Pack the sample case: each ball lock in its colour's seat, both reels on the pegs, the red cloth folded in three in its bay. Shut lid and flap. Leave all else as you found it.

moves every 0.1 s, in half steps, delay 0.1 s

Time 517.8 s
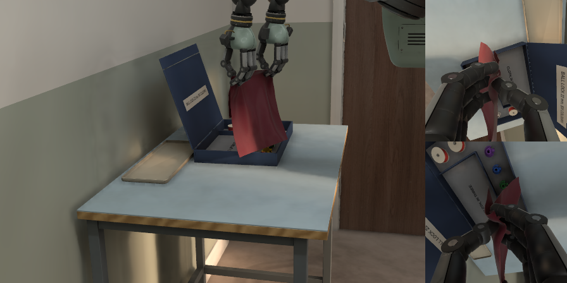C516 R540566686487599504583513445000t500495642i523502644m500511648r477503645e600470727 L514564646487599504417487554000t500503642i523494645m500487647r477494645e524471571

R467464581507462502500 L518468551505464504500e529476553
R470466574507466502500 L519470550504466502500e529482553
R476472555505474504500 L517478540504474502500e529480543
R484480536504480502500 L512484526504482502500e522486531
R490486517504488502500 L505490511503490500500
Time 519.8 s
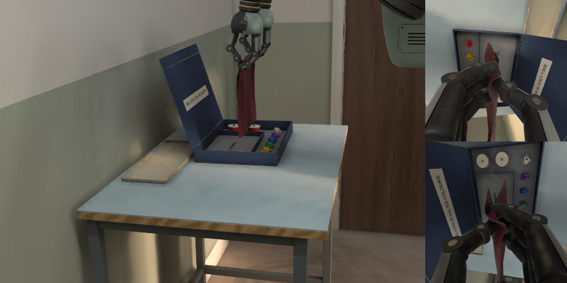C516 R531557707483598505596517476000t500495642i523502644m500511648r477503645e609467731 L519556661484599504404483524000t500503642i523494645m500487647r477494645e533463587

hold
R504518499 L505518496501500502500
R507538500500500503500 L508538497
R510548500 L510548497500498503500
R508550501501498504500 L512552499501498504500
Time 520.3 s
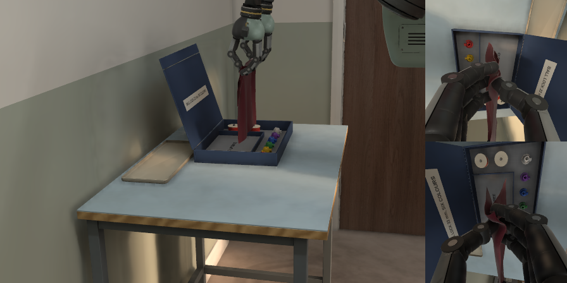C516 R532562708482598504595518476000t500495642i523502644m500511648r477504645e609469732 L519561661483598504404482524000t500503642i523494645m500487647r477494645e532466587

R508552501 L512554499r500501500
R504552499502500503500 L506554498502500503500
R490548503502500503500e480522500 L490548500
R475544503501500504500e474520495 L477544502501500504500
R466540505 L466540505
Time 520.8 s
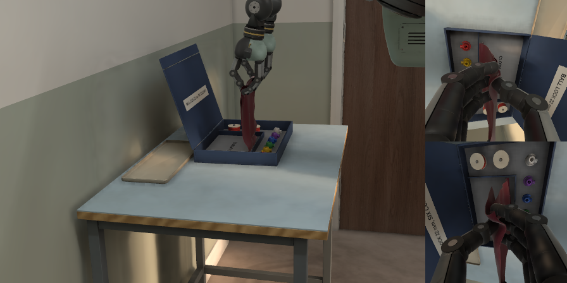C516 R531577709480598505595521477000t500495642i523502644m500511648r477504645e607476734 L519576662480598505405479523000t500503642i523494645m500487647r477493645e530474591

R463536507501500504500 L463538507502500503500
R463534507 L463538507502500503500
R465536506501500504500 L465536506501500504500
R465536506 L465536506
R463536507501500504500 L463534507502500503500
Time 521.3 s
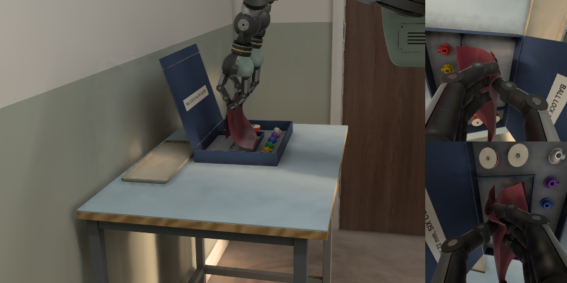C516 R520587711477597506594524477000t500495642i523502644m500511648r477504645e599483732 L509587664477597505405476522000t500503642i523494645m500487647r477494645e529482595

R462534506 L462534506502500503500e502528516
R464534504501500504500 L465536506501500504500
R465534506e475542489 L465534506501500504500
R465536506501500504500e475548489 L463536507502502503500
R465538506 L464536509502502503500
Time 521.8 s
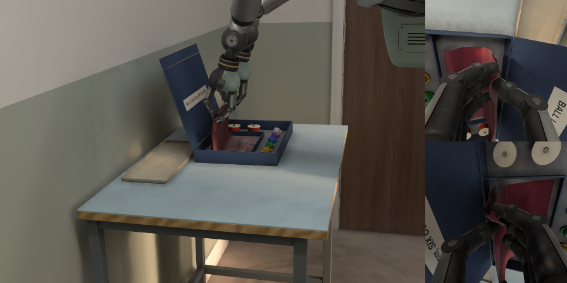C516 R510598714474596506594527478000t500495642i523502644m500511648r477503645e592491729 L498597667474596506406474522000t500503642i523494645m500487647r477494645e529490599

R471536504502500503500 L471536504504500505500
R500530497502500506500 L500530497502500506500e494540499
R533522491502500506500e520522520 L533524488502500506500
R551516488502500506500e535526531 L551518485e490522490
R551516488502500506500 L552518487501500504500e492524489
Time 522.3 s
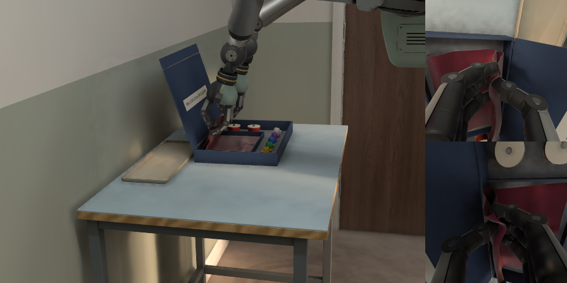C516 R509606714470595507593531478000t500495642i523502644m500511648r477503645e590499729 L497606667470595507407470522000t500503642i523494645m500487647r477494645e528498599

R545528490 L546528489501500504500e496534498
R535538490500500503500 L536538488e501532504
R532544489 L533544488
R531542492501500502500 L532542489501500502500
R530536490 L530536490
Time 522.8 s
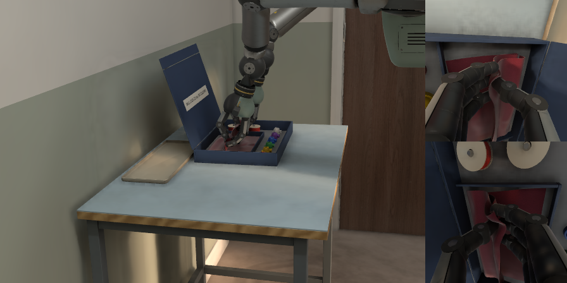C516 R520616711467594508592533478000t500495642i523502644m500511648r477503645e597505734 L508616665468595507408467522000t500503642i523494645m500487647r477494645e527505598

R527528493m500491497 L526528491
R516516495t500499500i500503501m500494497r500502500 L515516494t500501500i500498500m500506498r500499500
Rt500494502i500508502m500499498r500507501 Lt500508502i500495501m500502499r500495501
Rt500490503i500511502m500503499r500510502 Lt500512502i500492501m500500499r500492501
Rt500490502i500510501m500504499r500509501 Lt500512502m500499499
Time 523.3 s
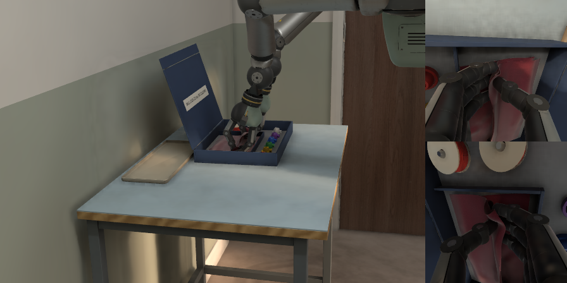C516 R524622711467594508592534479000t500492643i523506646m500510647r477507646e599509735 L512621664468594508408467522000t500506643i523492645m500488647r477492646e528509599

Rt500493502 Li500496501m500498500
Rt500497501 Lt500504501
hold
Rt500498500i500502500m500502500r500502500 Lt500502500i500498500m500498500r500498500
R505496496t500495500i500505500m500505500r500505500 L506498495t500505500i500495500m500494500r500495500
R511496495t500491500i500508500m500509500r500509500 L512496493t500509500i500491500m500491500r500491500
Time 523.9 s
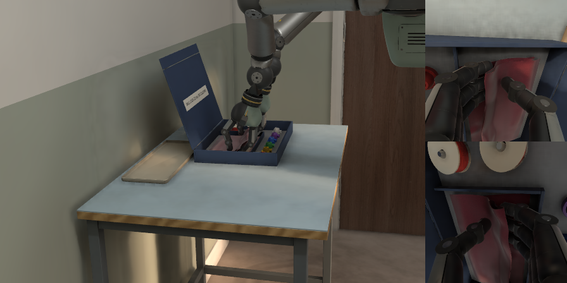C516 R524622711467594508592534479013t500484645i523515646m500515646r477515646e599509735 L512621664468594508408467522012t500516645i523486647m500486646r477485646e528509599

R516494495i500508500 L517494493
R520490493 L518492494
R520488493 L522490493i500496500m500495501r500495501
R520488493 L520486493i500497500
R516482495 L518482494i500497500
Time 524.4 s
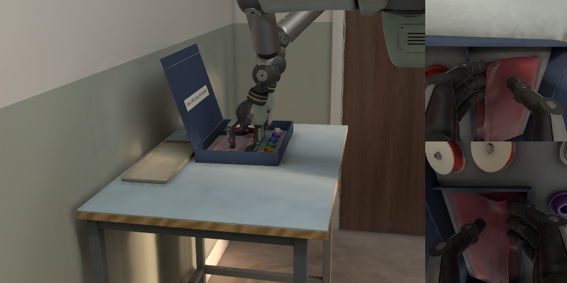C516 R528620710467594508592534479029t500476645i523523646m500523646r477523646e601508737 L517619662468594508408467522028t500524645i523478646m500478646r477478646e527508599

R515474494 L514476495i500499500r500497500
R512464496 L511466495m500500499r500500499
R509454496 L508456494i500501500m500501500r500501500
R506448495e508470504 L506448495e500462497
R505446496e507470502 L506448495
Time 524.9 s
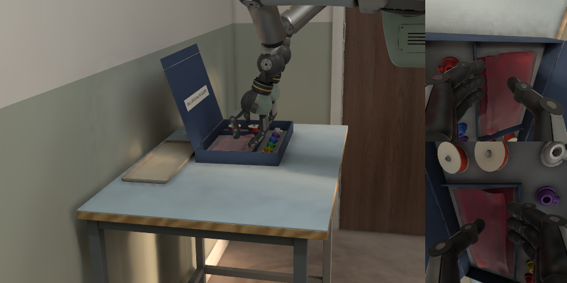C516 R532613709467594508592534479030t500475645i523523646m500523646r477523646e606504739 L520612662467594508408467522030t500525645i523476646m500476646r477476646e527503597

R503466498e503482500 L503464498
R502488496
hold
hold
hold
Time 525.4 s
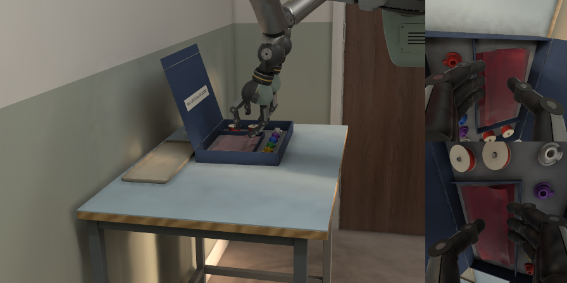C516 R532605708467594508592534479030t500475645i523523646m500523646r477523646e607499740 L520605662468594508408467522030t500525645i523477646m500477647r477477647e527497597

R502498499
L502498496
L501498494
hold
hold
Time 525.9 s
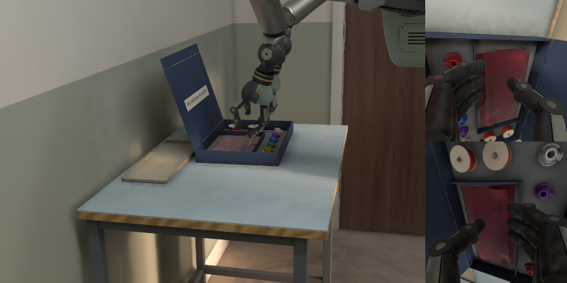C516 R532605709467594508592534478030t500475645i523523646m500523646r477523646e607499740 L520605661468594508408467522030t500525645i523477646m500477647r477477647e527497596

hold
R488474504501500502500t500496500i500503500m500504500r500504500 L501494474t500503500i500497500m500497500r500497500
R469446512t500493500i500507500m500507500r500507500 L504488448t500507500i500493500m500493500r500494500
R451420518501502502500t500493500m500507500r500507500 L503482419t500507500i500493500r500493500
R442404523502502503500 L500476398
R437396526e485452483 L500476386
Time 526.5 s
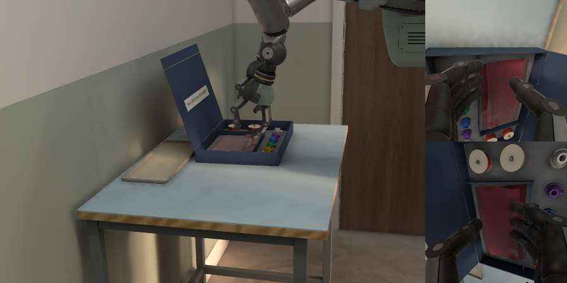C516 R526595712466594508591535478040t500470645i523528646m500528647r477528646e606494739 L520603651467594508408466522039t500529645i523472647m500472647r477472647e523495588

R435394530501500504500e482450479 L503474382
R437394529 L504474388
R437396529500502503500 L504476400
R434394528501502504500 L502482422
R437398529 L503490446499498498500e499488451
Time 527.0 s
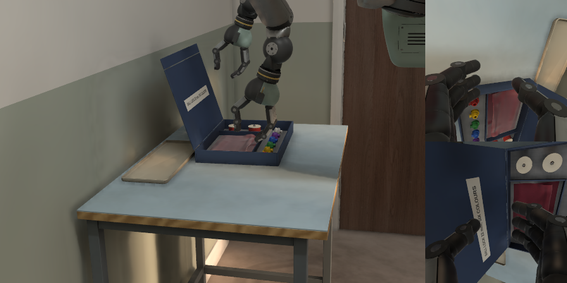C516 R508567720463593509590538477044t500468645i523530646m500530647r477530646e603482734 L521596621467594508409466522044t500532645i523470647m500470647r477470647e517488561

R434400528502502503500 L502494472
R432414530
R426450527501500502500
R423490524
R437524516
